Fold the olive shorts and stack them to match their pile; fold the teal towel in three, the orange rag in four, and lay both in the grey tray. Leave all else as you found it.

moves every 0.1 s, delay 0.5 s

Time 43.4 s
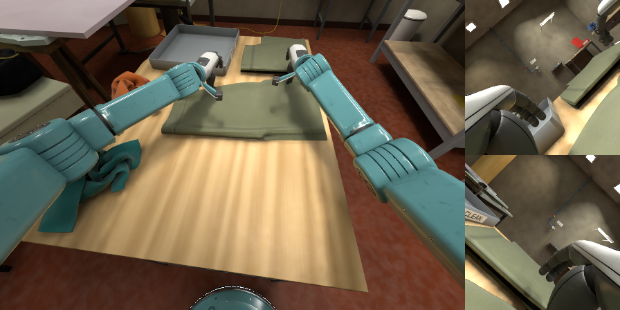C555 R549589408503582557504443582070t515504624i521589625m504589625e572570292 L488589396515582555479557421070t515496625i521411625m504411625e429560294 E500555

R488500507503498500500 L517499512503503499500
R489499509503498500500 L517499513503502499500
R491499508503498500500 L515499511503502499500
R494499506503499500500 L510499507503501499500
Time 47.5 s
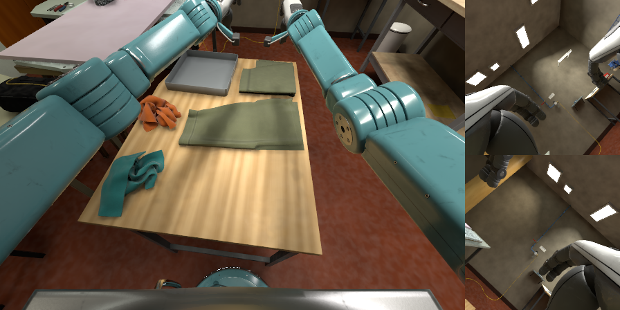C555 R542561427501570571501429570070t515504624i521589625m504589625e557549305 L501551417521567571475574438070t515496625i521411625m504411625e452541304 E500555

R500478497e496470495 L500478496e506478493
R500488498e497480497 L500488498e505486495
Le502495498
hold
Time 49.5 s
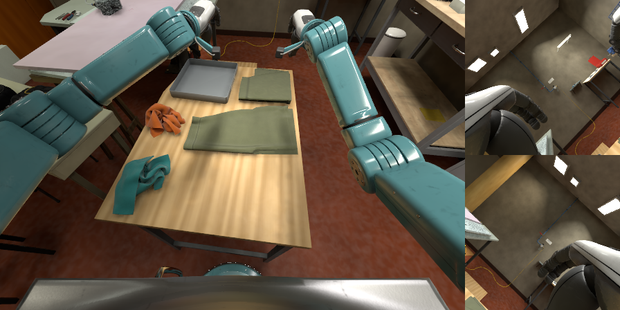C555 R548568404501580560500440580060t515510624i521584625m504585625e575575295 L483561396513577562481563425059t515491625i521417625m504416625e420555299 E500555

R509518466492500500500 L476522468491497501500e474502483
R509518466491500500500 L476522469491496501500e475501483
R509518466491500501500 L476523469490496501500
R509519466491500500500 L476523469490497501500
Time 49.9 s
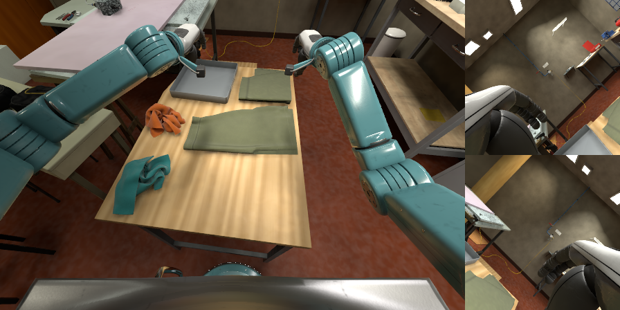C555 R551576389500587550500450587060t515510624i521584625m504585625e582582288 L473570382509585552484553417060t515491625i521416625m504416625e408559293 E500555

R509518466492500500500 L476522469491497501500
R509518465492500500500 L476522468491496501500
R509518466491500500500 L475523468491496501500
R509519466491500500500 L475522469491496501500
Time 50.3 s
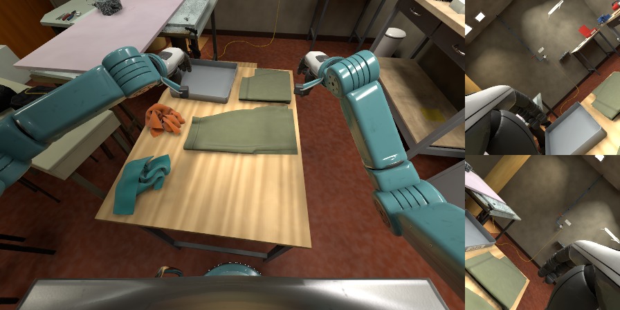C555 R555584374499592540499460592060t515510624i521584625m504585625e589588280 L463580368506591542488542410060t515491625i521416625m504416625e398561285 E500555

R508519466492500501500 L476522469491496501500
R509519466492500501500 L476522469491496501500e481493478
R509519466491500500500 L476522469491497501500
R508517469492500500500 L478520472492497501500
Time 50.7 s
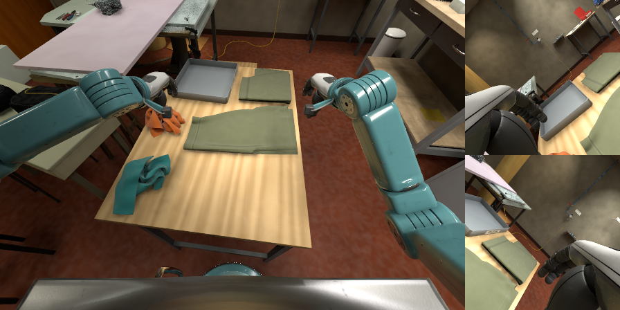C555 R559593357500596527498473596060t515510624i521584625m504585625e595592271 L451591353503596529493529405060t515491625i521416625m504416625e389562276 E500555

R506514473493500500500 L481518476493497501500
R505511479495500500500 L485514481494498501500
R504509485496500500500 L488510486495498500500
R502505492 L494505493
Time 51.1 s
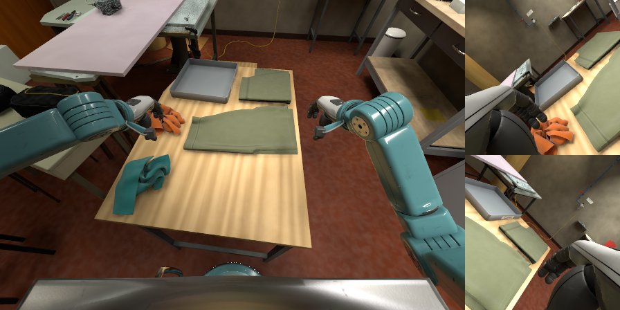C555 R563600343499598518498482598060t515510624i521584625m504585625e600594260 L443599340501598518498518402060t515491625i521416625m504416625e381559266 E500555

L498502498
hold
L500500500
hold
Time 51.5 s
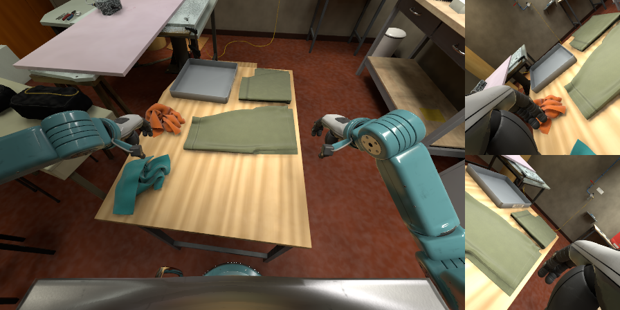C555 R565605334499599510498490599060t515510624i521584625m504585625e604595253 L436605331500600510501510401060t515491625i521416625m504416625e376557259 E500555

B499497504
B496492510
B493486518
B490480525
B487475532
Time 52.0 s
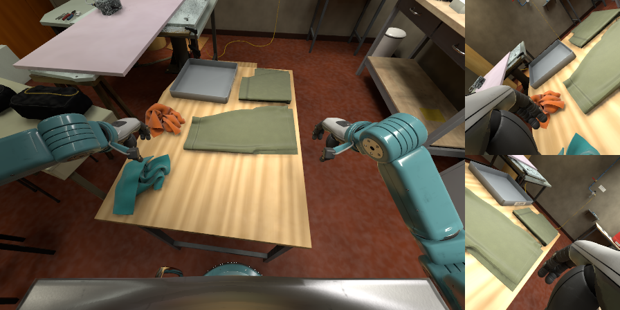C555 R565605333499600509498491600060t515510624i521584625m504585625e604595253 L435605331500600509502509400060t515491625i521416625m504416625e376557258 E500555

B485470538
B483464545
B481459551
B479455557
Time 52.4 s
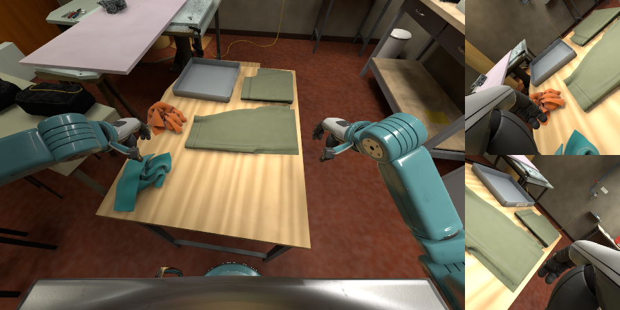C555 R565605333499600509498491600060t515510624i521584625m504585625e604595253 L436605331500600509502509400060t515491625i521416625m504416625e376557258 E500555

B478451562
B477447567
R501500500 B475443571
B473440575
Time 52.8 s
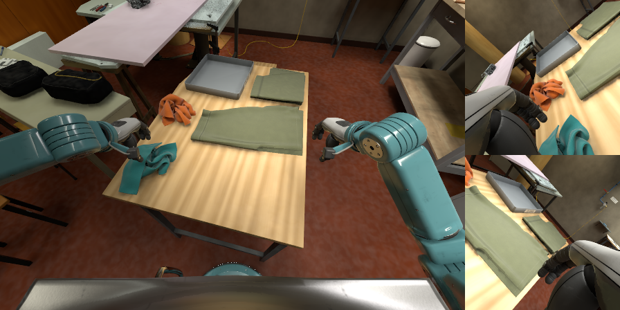C555 R565605333499600509498491600060t515510624i521584625m504585625e606595254 L436605331500600509502509400060t515491625i521416625m504416625e378557254 E500555

R501500500500500500500 B473438578
B472436580
B472435581
B472434583
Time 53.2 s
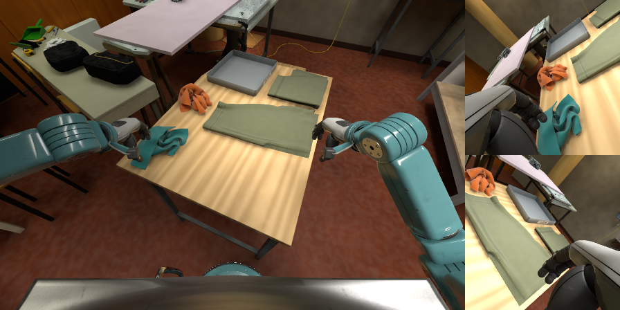C555 R565605333499600509498491600060t515510624i521584625m504585625e606595254 L436605331500600509502509400060t515491625i521416625m504416625e379557253 E500555

B471433584
B471433584
B471434582
R500500500 B472435581
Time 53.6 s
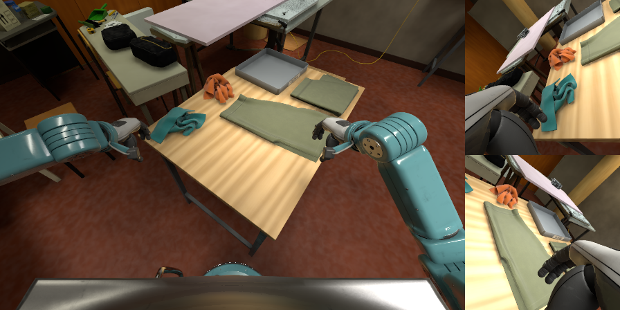C555 R566605333500600509498491600060t515510624i521584625m504585625e606595254 L436605331500600509502509400060t515491625i521416625m504416625e379557252 E500555

B473437579
B474439577
B474441573
B475445569
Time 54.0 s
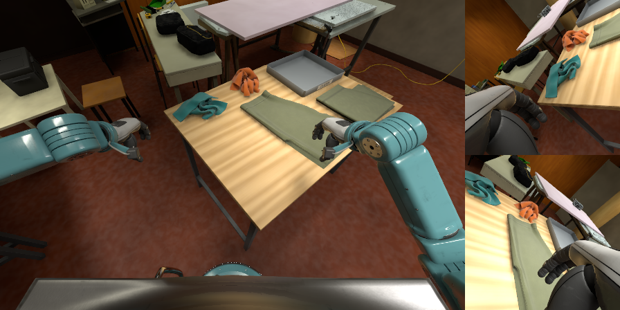C555 R565605333500600509498491600060t515510624i521584625m504585625e606595255 L435605331500600509502509400060t515491625i521416625m504416625e379557253 E500555

B477449565
B478453560
B480457555
B482461549
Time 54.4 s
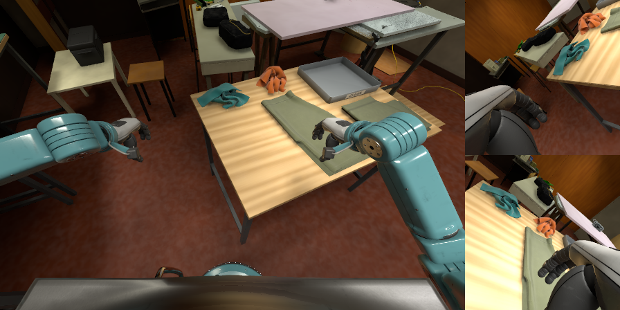C555 R565605333500600509498491600060t515510624i521584625m504585625e606595254 L435605331500600509502509400060t515491625i521416625m504416625e378557253 E500555

B484466542
B486472535
B489478529
B492483522
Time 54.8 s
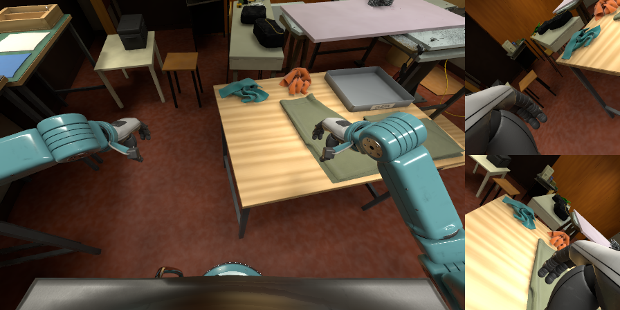C555 R565605333500600509498491600060t515510624i521584625m504585625e605595254 L435605331500600509502509400060t515491625i521416625m504416625e378557255 E500555

B494489515
B497494508
B499496502
B501492500
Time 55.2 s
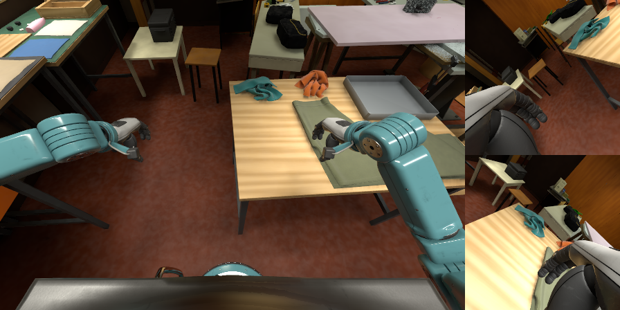C555 R565605333499600509498491600060t515510624i521584625m504585625e604595254 L435605331500600509502509400060t515491625i521416625m504416625e377557257 E500555

B502483500
B503474500
B504466500
B505458500
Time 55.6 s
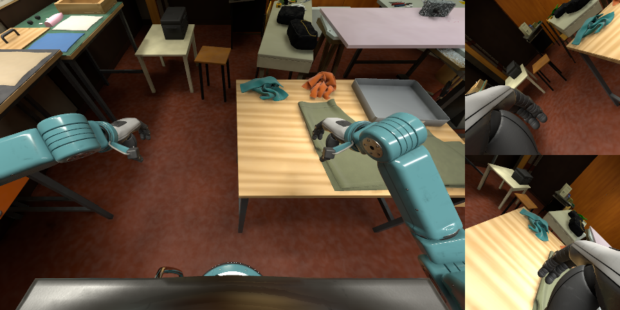C555 R565605333499600509498491600060t515510624i521584625m504585625e604595253 L435605331500600509502509400060t515491625i521416625m504416625e376557259 E500555

B506451500
B507446500
B508441500
B508437500
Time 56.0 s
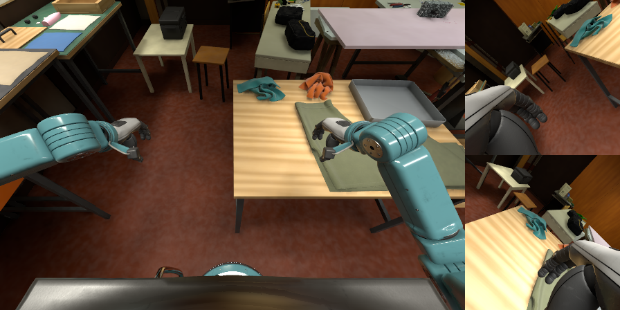C555 R565605333500600509498491600060t515510624i521584625m504585625e606595253 L436605331500600509501509400060t515491625i521416625m504416625e378557259 E500555

B508434500
B508432501
B509430501
B509431500
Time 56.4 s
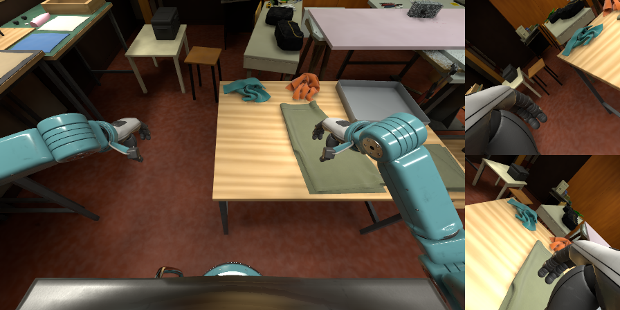C555 R565605333500600509498491600060t515510624i521584625m504585625e607595254 L435605331500600509502509400060t515491625i521416625m504416625e380557259 E500555

B509432500
B508434500
B508438500
B507443500
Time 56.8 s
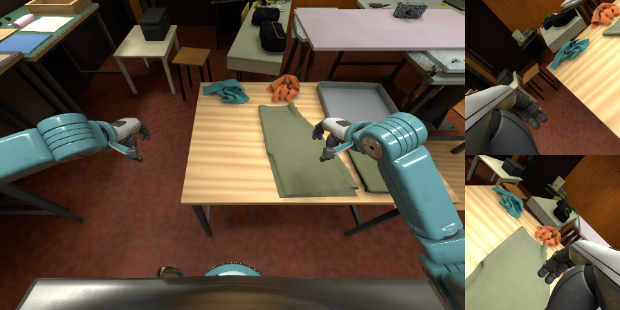C555 R565605333499600509498491600060t515510624i521584625m504585625e608595254 L435605331500600509502509400060t515491625i521416625m504416625e380557259 E500555

B506448500
B506453500
B505460500
B504468500
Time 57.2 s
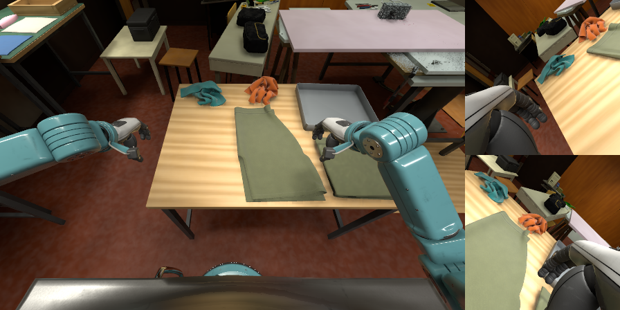C555 R565605333499600509498491600060t515510624i521584625m504585625e607595253 L435605331500600509502509400060t515491625i521416625m504416625e379557259 E500555

B503476500
B502485500
B501493500
hold
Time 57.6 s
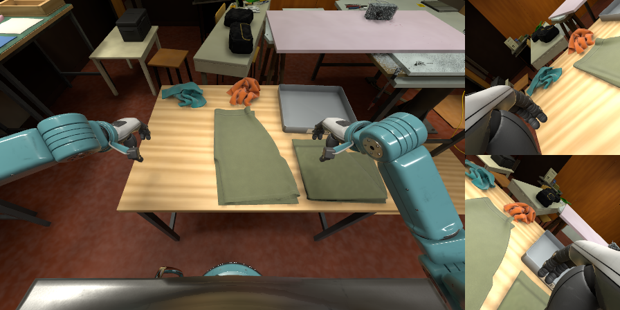C555 R565605333499600509498491600060t515510624i521584625m504585625e605595253 L435605331500600509502509400060t515491625i521416625m504416625e378557259 E500555

hold
hold
hold
R493503506 L508503506
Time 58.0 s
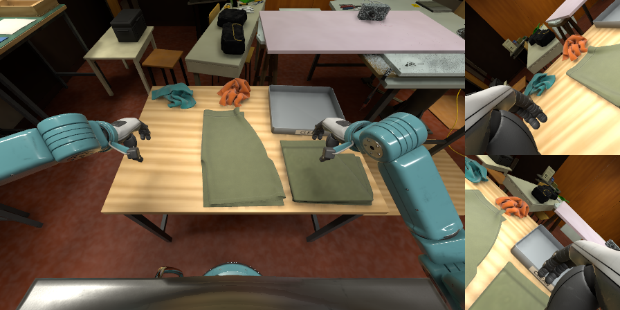C555 R565605333499600509498491600060t515510624i521584625m504585625e603595253 L435605331500600509502509400060t515491625i521416625m504416625e376557258 E500555

R485506512499500500500 L517507513499500500500
R477512518498500500500 L526511520498500500500
R473515521498500500500 L530514524498500500500
R471518522498500500500 L532517524498501500500
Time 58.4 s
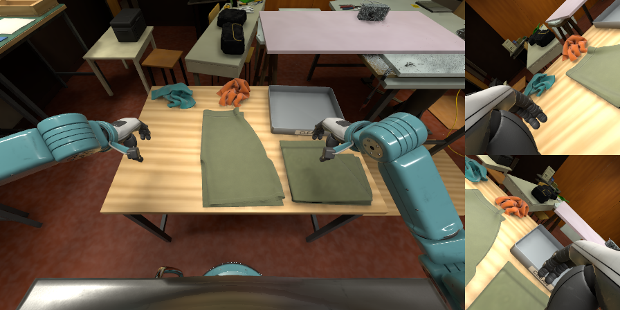C555 R565605333499600509498491600060t515510624i521584625m504585625e604595253 L435605331500600509502509400060t515491625i521416625m504416625e376557258 E500555

R472519521498500500500 L531520522498501500500
R473521520498501500500 L530521520498500500500
R475522519498501500500 L529522519498500500500
R476524517 L528524518e530511518
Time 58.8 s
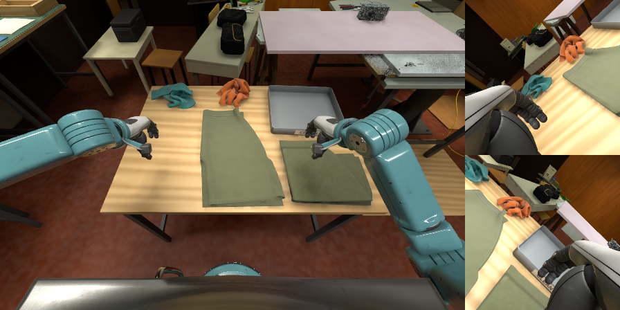C555 R558609338499600507498493600060t515510624i521584625m504585625e596597260 L443609337500600507502507400060t515491625i521416625m504416625e385564268 E500555

R478525516499500500500 L528525517499500500500
R479526515498500500500 L526525515498500500500
R480526515 L525527513
R481528513499500500500e485499509 L524529511499501500500
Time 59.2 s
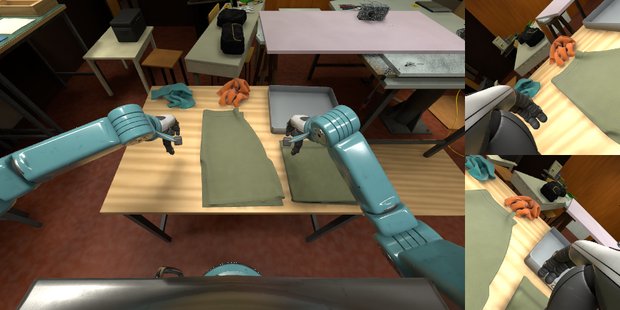C555 R547617347500600503499497600060t515510624i521584625m504585625e585598267 L456617346500600503501503400060t515491625i521416625m504416625e398572278 E500555

R482530511e492496510 L523530509
R485530510e493496508 L520529508
R489527508 L516527506
R492522505 L512522504
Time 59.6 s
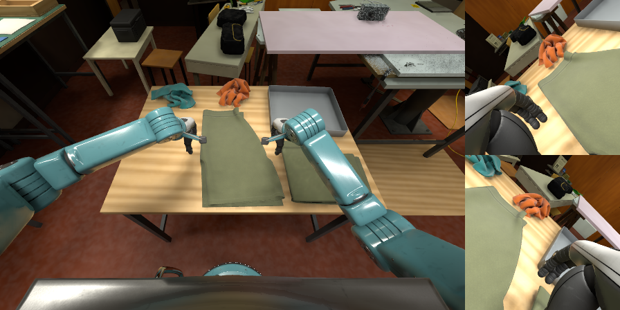C555 R536630354500600500499500600060t515510624i521584625m504585625e576598271 L469629354500600500501500400060t515491625i521416625m504416625e411576284 E500555

R494516503 L509517502
R497509502 L505509501
hold
hold
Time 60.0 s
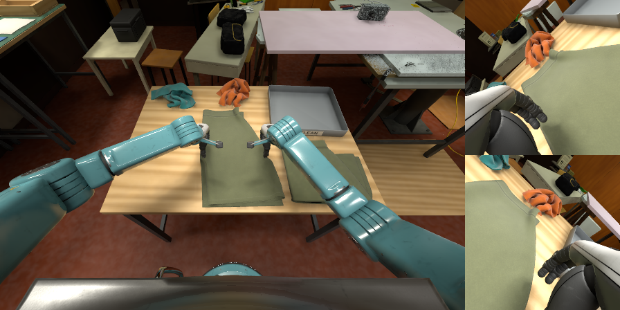C555 R530640358501600499500501600060t515510624i521584625m504585625e572597274 L476640357500600499500499400060t515491625i521416625m504416625e422581286 E500555

L500500500
R500500500
R499502500 L500502500
R499505500 L500505500
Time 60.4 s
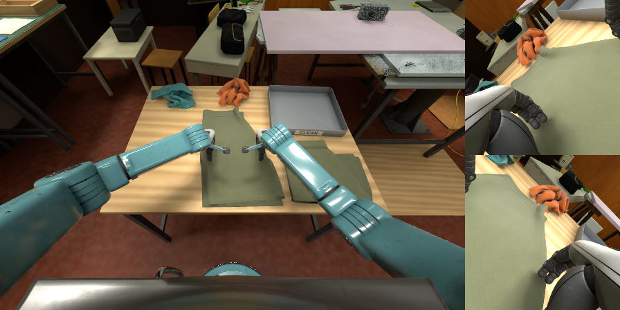C555 R528646359500600500499500600060t515510624i521584625m504585625e570597275 L479646358500600500500500400060t515491625i521416625m504416625e425582286 E500555

R498508500 L500508500
R498510500 L500509500
R498510500 L500509500
R499508500 L500508500
R499506500 L500507500
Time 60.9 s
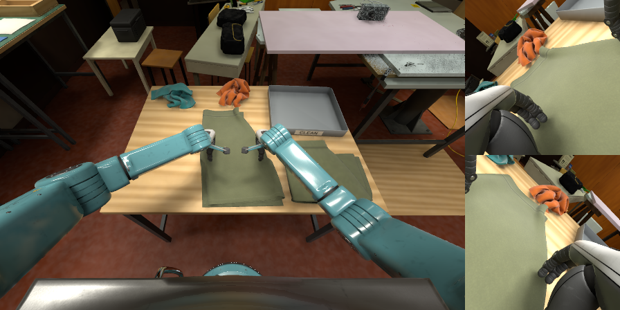C555 R528647359500600500499500600060t515510624i521584625m504585625e569597274 L480647358500600500500500400060t515491625i521416625m504416625e426583286 E500555

R499505500 L500505500
hold
hold
Rt500503500i500497500m500497500 Lt500498499i500503500m500503500
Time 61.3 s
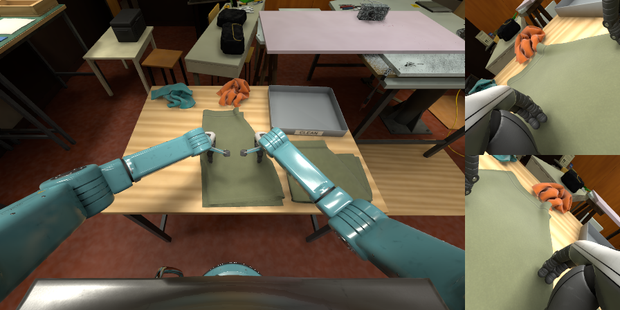C555 R527651359500600500500500600060t515510624i521584625m504585625e568597274 L479651358500600500500500400060t515491625i521416625m504416625e427584286 E500555

R500503500t500505500i500495500m500495500 L500503499t500496499i500505500m500505500
Ri500495500 Lt500496500i500505500
R500503499t500505500i500495500m500495500 L500503499t500495500i500505500m500505500
Rt500505500i500495500m500495500 Lt500495500i500505500m500505500
Ri500495500m500495500 Li500505500m500505500
Rt500505500i500495500m500495500 Lt500495500i500505500m500505500
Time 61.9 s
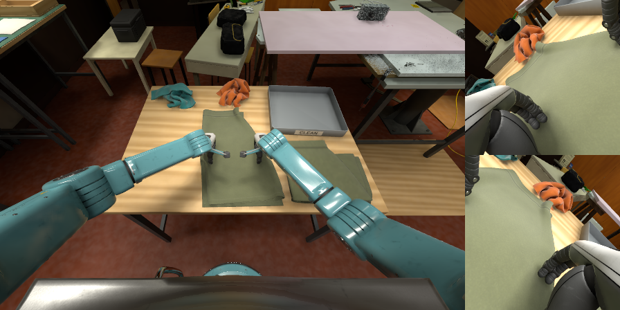C555 R527652360500600500500500600059t515510624i521583625m504583625e567597274 L479652359500600500500500400059t515490624i521417625m504417625e428584285 E500555

Ri500495500m500495500 Lt500495500i500505500m500505500
Rt500505500i500495500m500495500 Li500505500m500505500
Rt500505500i500495500m500495500 Lt500495500i500505500m500505500
Rt500505500i500495500m500495500 Lt500495500i500505500m500505500
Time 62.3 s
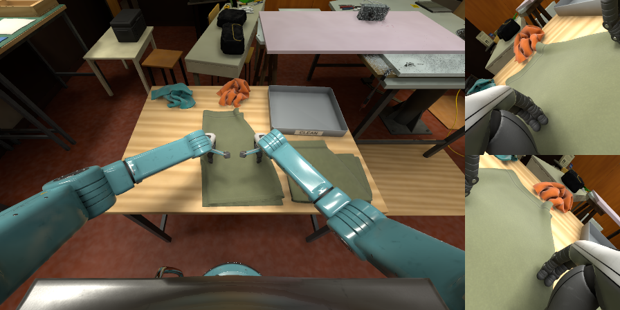C555 R527652360500600500499500600051t515513624i521578625m504578625e567597275 L480652359500600500500500400051t515487624i521422625m504421625e428584285 E500555

Rt501506500i500495500m500495500 Lt500495500i500505500m500505500
Ri500495500m500495500 Lt500495500i500505500m500505500
Rt500506500i500494500m500495500 Lt500495500i500506500m500505500
Rt500506500i500494500m500495500 Lt500495500i500506500m500505500
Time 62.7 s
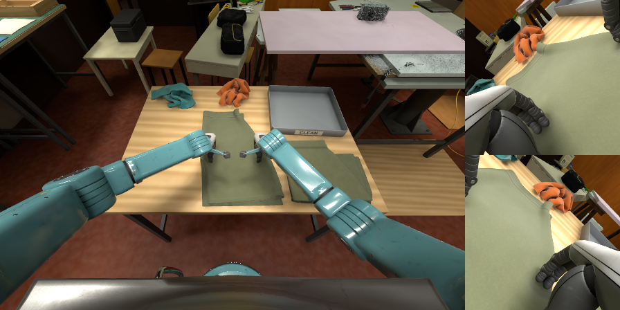C555 R527652360500600500499500600044t515515625i521573625m504573625e567597275 L480652359500600500500500400043t515484624i521426625m504426625e428584285 E500555

Rt500507500i500494500m500495500 Lt500494500i500506500m500505500
Rt500507500i500493500m500495500 Lt500494500i500507500m500505500
Rt500508499i500493499m500495500 Lt500493500i500507500m500506500
Rt500508499i500493499m500495500 Lt500493500i500508500m500506500
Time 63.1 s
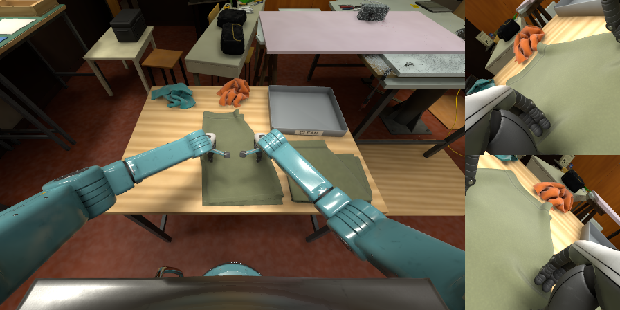C555 R527652360500600500499500600036t515518625i521568626m504568625e567597275 L480652359500600500500500400035t515481625i521431626m504431625e428584286 E500555

Rt500508499i500493499m500495500 Lt500493499i500508499m500506499
Rm500495500 Lt501492499i500509499m500506499
Rt500506500i500494500m500495500 Li500509499m500506500
Rt500507500i500494500m500495500 L499504499t500494500i500503499
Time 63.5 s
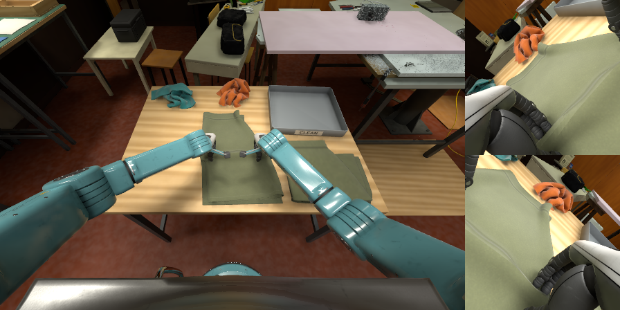C555 R527652360500600500499500600025t515522625i521562626m504562625e567597275 L480652359500600500500500400026t515477625i521437626m504436626e428584286 E500555

Rt500505500i500494500m500495500 Lt500498500m500505500
Rt500502499i500492498m500494499 Lm500506499
Rm500494499 Lm500506499
R501505499i500497499m500494499 Lm500506499
